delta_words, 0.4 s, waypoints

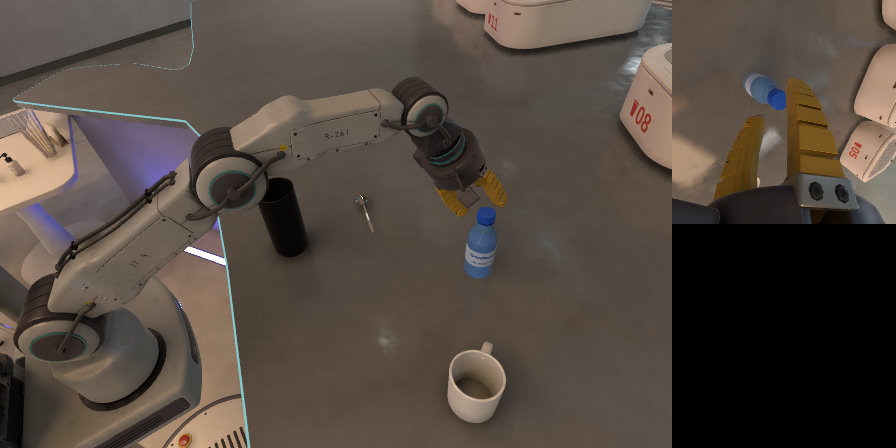R 189 481 525, 48 87 15, 83 -50 26, 52. Camera 686, -10 69 72, 99 14 0

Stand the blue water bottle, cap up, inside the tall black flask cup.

R right 18 down 52 away 6 tipright 1 close 1
